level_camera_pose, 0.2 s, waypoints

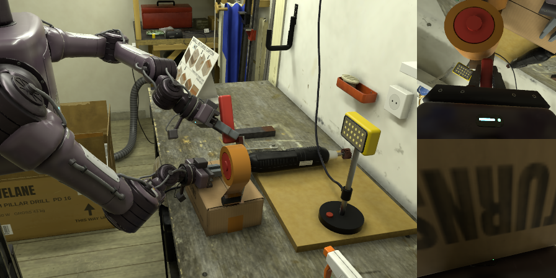R 61 650 982, 87 16 47, -48 0 88, 15. L 71 470 881, 83 56 -3, -26 44 86, 22. Base. Camera 765, 1 48 88, 100 -1 0
R515662495587516547452500588015 L518617470583556497474544586022 B500500500

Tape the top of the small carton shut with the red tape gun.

R515662495587517547452501588015 L516620477583556495474546585001
